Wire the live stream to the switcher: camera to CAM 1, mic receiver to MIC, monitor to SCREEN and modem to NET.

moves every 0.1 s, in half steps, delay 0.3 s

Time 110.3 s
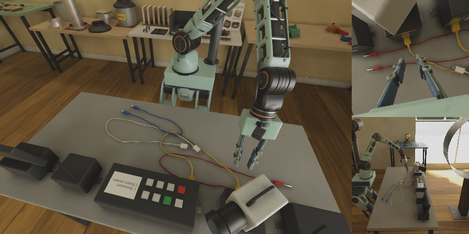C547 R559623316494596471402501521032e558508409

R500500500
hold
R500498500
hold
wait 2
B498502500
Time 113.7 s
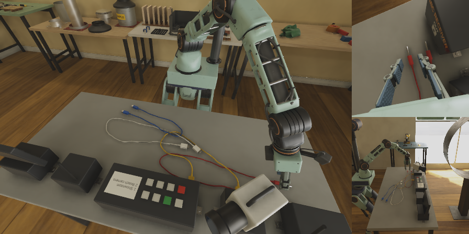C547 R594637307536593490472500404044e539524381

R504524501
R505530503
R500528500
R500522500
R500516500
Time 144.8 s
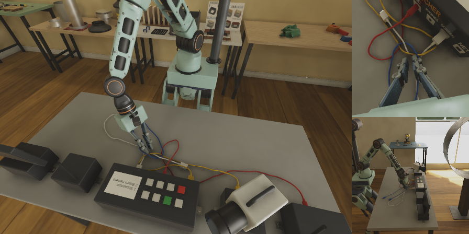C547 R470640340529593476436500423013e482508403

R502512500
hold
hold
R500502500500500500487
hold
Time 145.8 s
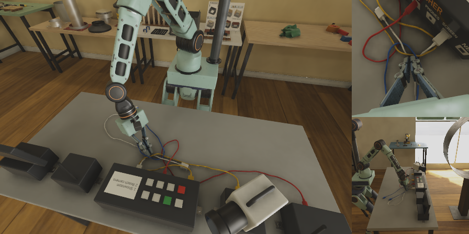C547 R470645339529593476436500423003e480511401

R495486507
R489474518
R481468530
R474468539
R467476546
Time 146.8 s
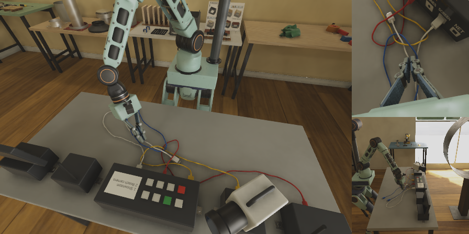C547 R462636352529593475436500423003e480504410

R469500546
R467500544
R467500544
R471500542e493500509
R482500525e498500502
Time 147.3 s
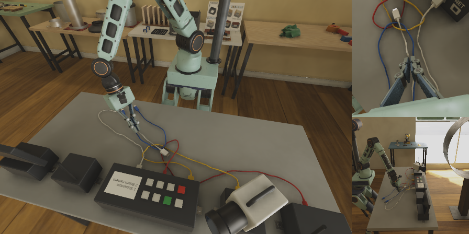C547 R454636364529593476436500423003e476503416

R493500507502500502500
hold
R500500500
hold
hold
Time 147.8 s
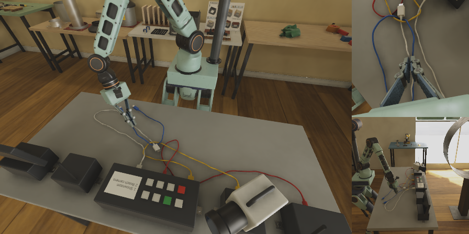C547 R449636371529593476436500423003e474503418

R512464488
R524428476
R532410472500498500500
R528412475
R517418483
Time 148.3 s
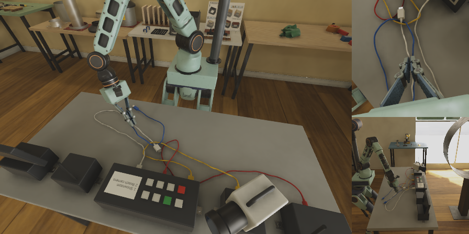C547 R450631369528593476436500423003e476502419

R508426490
R502438498
R498442500
R496446503
R496450503
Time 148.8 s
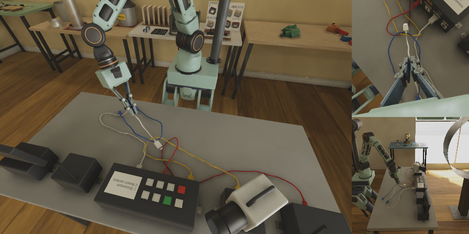C547 R455611365528593476436500423003e489493426

R498468500
hold
hold
hold
hold
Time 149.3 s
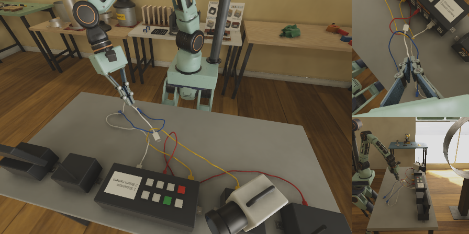C547 R455597365529593476436500423003e494490431

hold
hold
R496500503
R493498505
R491498508
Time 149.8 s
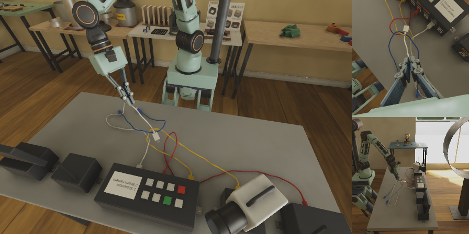C547 R455597365529593476436500423003e494490431

R491500508
R491500508
R489500508
R489498508
R489498508
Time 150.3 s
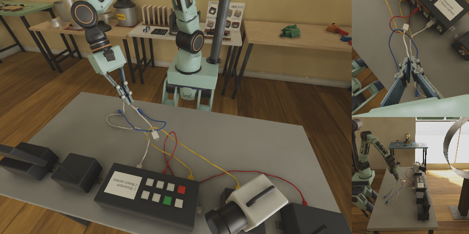C547 R453597366529593476436500423003e493490431

R489498508
R489500508
R489500508
R489500508
R491498508
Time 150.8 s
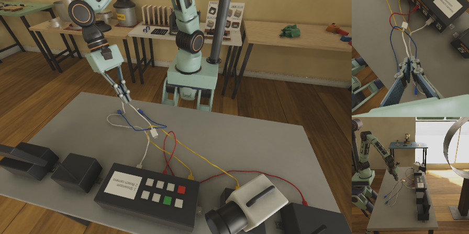C547 R451597368529593476437500423003e492491431

R502498500
hold
hold
hold
hold
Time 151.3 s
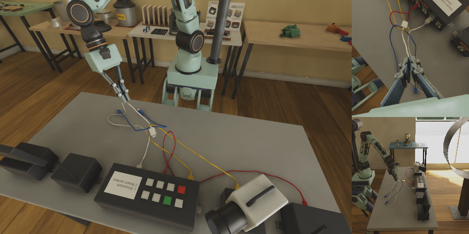C547 R450597369529593476436500423003e492491431

hold
R504522497
R507546495
R509566492
R509574492
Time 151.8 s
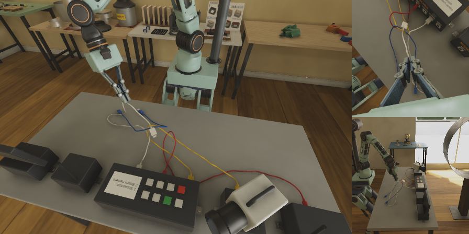C547 R450598369529593476436500423003e492491431

R509582494
R508582497
R502580500
R498580502
R497580505
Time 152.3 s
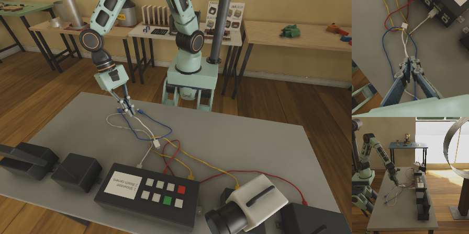C547 R452617367529593477437500423003e486495425

R495576505
R493560505
R493544505500500500517
R496524503
hold
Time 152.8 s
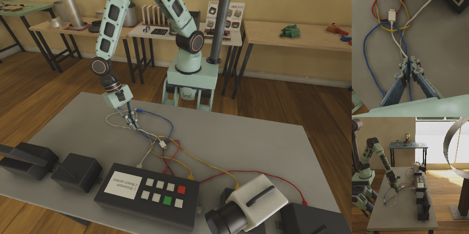C547 R451639368529593477437500423003e475503417

hold
R500496500
R507476493
R519454480500504500531
R536446463500512500500
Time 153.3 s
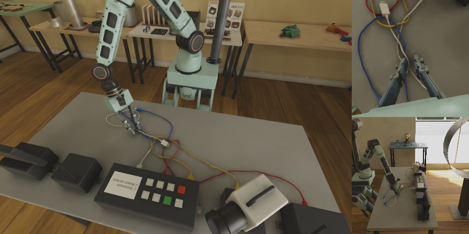C547 R451643368529593476437500423020e471507416

R552450446500520500500
R562470437500524500500
R567488432500526500500
R567500432500526500500
R566502434500524500500
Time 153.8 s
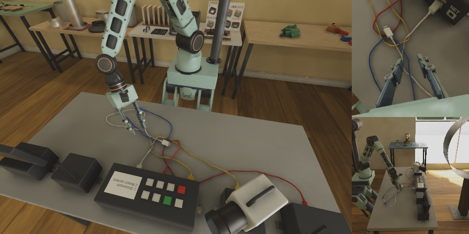C547 R460632359526593473429500430048e480500417

R552504448500516500500e532500476
R536502463500510500500
R517500481
R505500495
hold
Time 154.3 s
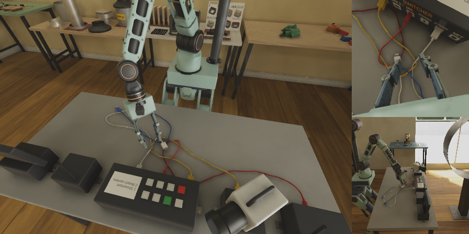C547 R476632343520593469416500445051e491499412

hold
R514508512493504497484
R529516525486510492500
R534518533485514493500
R532520531486512492500
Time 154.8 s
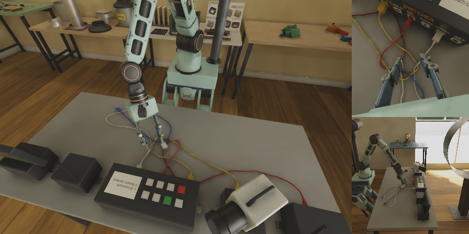C547 R478632341520593468415500447051e492499411

R524522524491508493500
R515522516493506495500
R507522507
R502524502
R502522500
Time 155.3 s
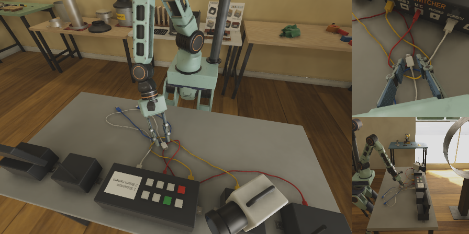C547 R485637348522587456411500455035e483499418

R502516500
R500510502
hold
R500500500
R500498500500500500465
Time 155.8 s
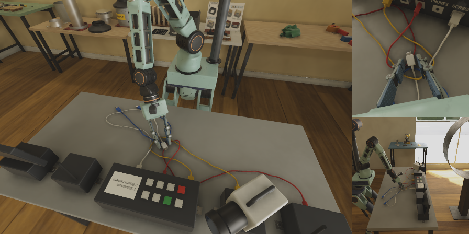C547 R486643349522586455410500456035e475503418

hold
R500500500
hold
hold
hold
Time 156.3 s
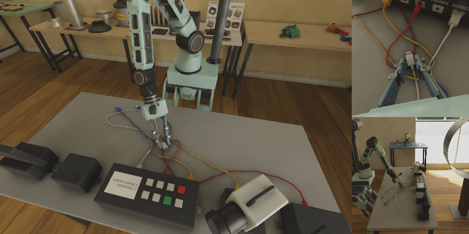C547 R486643349522586455410500456021e475503418

hold
hold
R504480489500502500500
R507458481502506502500
R504446477504514501500
R500440474504522501500
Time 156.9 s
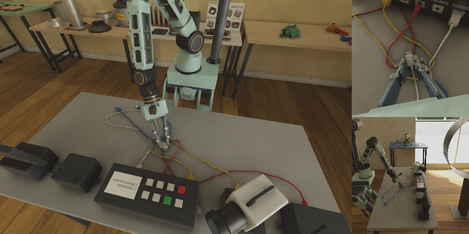C547 R486643349522586455410500456020e475503418

R488438476504526501500
R479438481505526503500
R463444488507528503500
R452454494506528501500
R443462498506530501500
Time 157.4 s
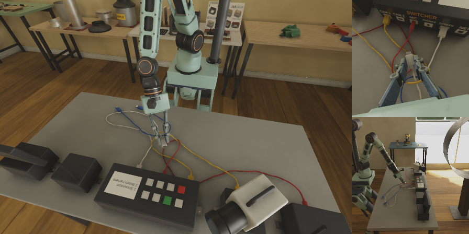C547 R486629343514588455405500470020e492494421

R438468503506530501500
R434476505506528501500
R432482508506528499500
R431488510506528499500
R433492512506526501500
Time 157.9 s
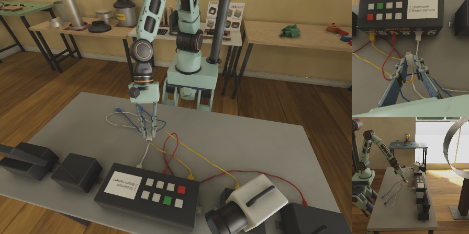C547 R473616342502590457400500496020e503490424

R445498510504520501500
R457500507502512502500
R475500506
hold
hold
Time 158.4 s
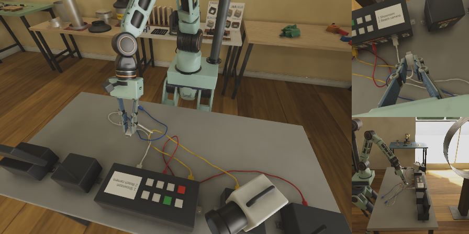C547 R455613345493592463402500519020e503491422

hold
hold
R479494508
R456490516
R439488521
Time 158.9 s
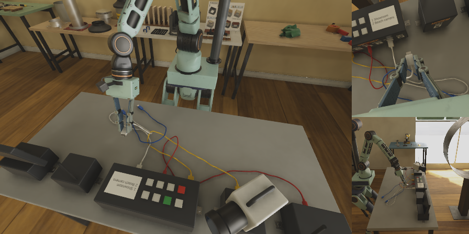C547 R452613345492593463402500521020e502491421

R433488522
R429488522
R431492522
R431496524
R431498524
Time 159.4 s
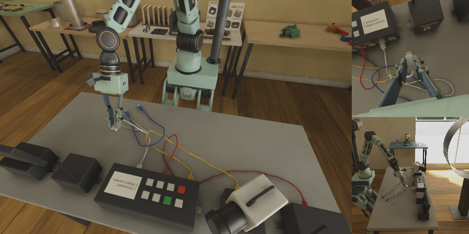C547 R442611349492593463402500521020e497492422

R431502524
R433504524e467518487
R443506520
R454504516
R475502508
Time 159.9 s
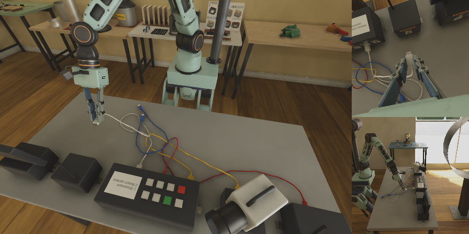C547 R422610356492593463402500521020e488495421

hold
R500500500
hold
hold
hold
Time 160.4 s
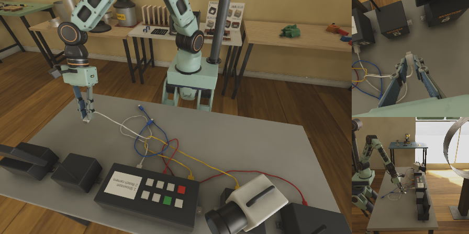C547 R412611359492593463402500521020e483498419

R479506506
R454512514500500498500
R433518522
R425520525498500500500
R422520528
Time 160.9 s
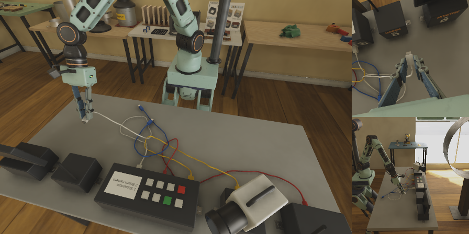C547 R409611360492593464402499521020e482499418

R421522526
R423524523
R422530520498502502500
R423536513
R428544506
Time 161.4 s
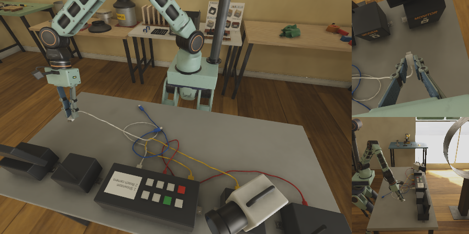C547 R391616366493593463402501521020e468508417

R434550493
R444554481498500500500
R465550461
R486540442498500502500
R497528425e499542460
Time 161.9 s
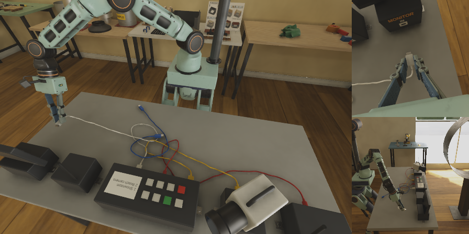C547 R369628368492592462402501522020e452524416

R501520423e503540459
R499514437e501536469
R494508456e499530482
R494502479e499516492
R499500492498500500500e500504498
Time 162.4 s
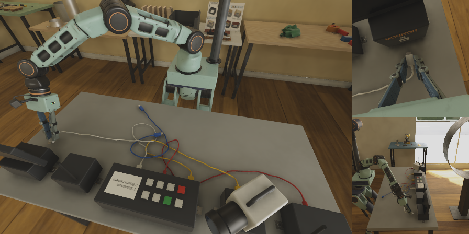C547 R366637351492592462402501521020e447539408

hold
hold
hold
hold
hold
R497500494488500502500
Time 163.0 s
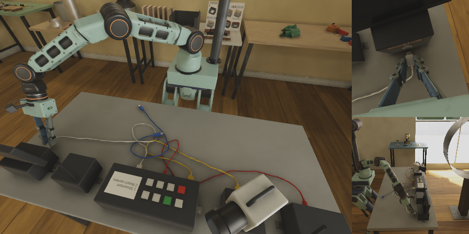C547 R365638347492592461402500522020e447543405

R496502487479500506500
R496500487483500505500
R498498486
R496498487
R495500485
hold
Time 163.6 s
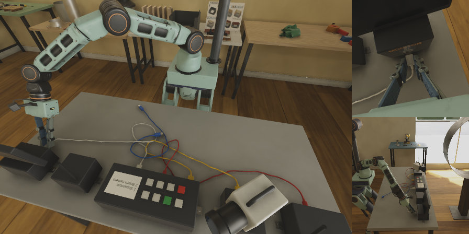C547 R365638345489587452402500521020e446541409

hold
R499504492
hold
R499504494
hold
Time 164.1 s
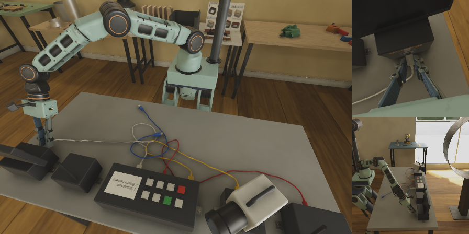C547 R364638344490587452402500521020e446542408

hold
R499504492
hold
R498502490
R499502492
hold
R501500492
hold
R499502492
hold
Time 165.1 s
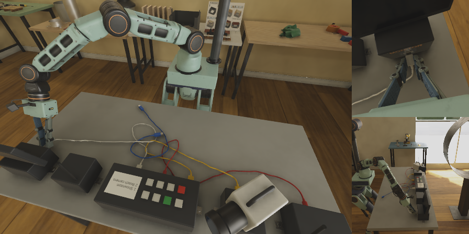C547 R364638344490587452402500521020e446541408

R501502492
R503500491
R501500492
R499500492
R497500492
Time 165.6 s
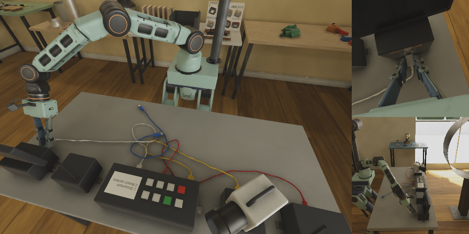C547 R364638344489587452402500521020e446541408

hold
hold
R497504492
hold
hold
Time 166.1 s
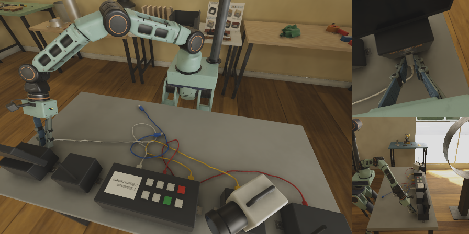C547 R364637344490587452402500521020e446542408

R499506492500502500500
hold
R501506492
hold
R503506493
hold
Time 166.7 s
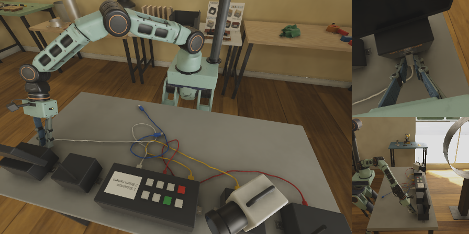C547 R364638344489587452402500522020e446542409

R503504491
R503502491
hold
R503500491
R501498492
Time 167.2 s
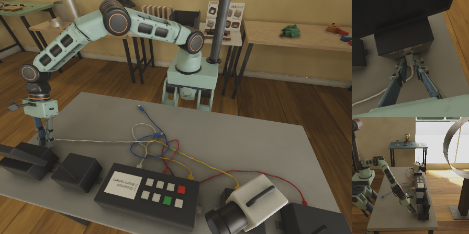C547 R365638344489587452403500522020e446541408

R498498490
hold
R498498490
R495498493
hold
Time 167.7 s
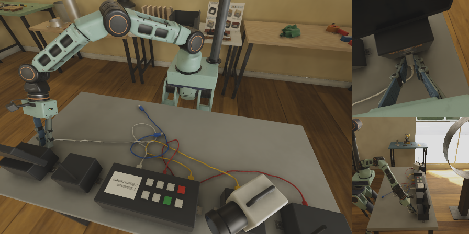C547 R364637344490588453402500522020e446541408

R493498493
R493500493
R491502493
hold
R489504494
